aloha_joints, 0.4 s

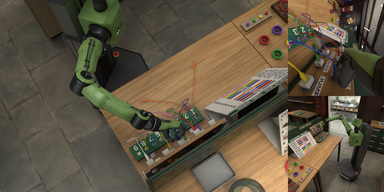R joints -22 127 83 16 63, 625 -482 1045, 64 -43 -63, 60 80 6, 1, tips 19 35 106, 19 57 107, 7 45 62, -10 43 56. Torso joints 522. Base. Camera 678 -842 2512, -18 32 -93, 93 35 -6
[-0.391, 2.222, 1.456, 0.287, 1.095, 0.01, 0.019, 0.035, 0.106, 0.019, 0.057, 0.107, 0.007, 0.045, 0.062, -0.010, 0.043, 0.056, 0.522, 0.000, 0.000, 0.000]

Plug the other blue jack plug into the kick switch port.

[-0.314, 2.192, 1.453, 0.400, 1.081, 0.07, 0.019, 0.031, 0.106, 0.018, 0.061, 0.107, 0.007, 0.045, 0.062, -0.010, 0.043, 0.055, 0.522, 0.000, 0.000, 0.000]
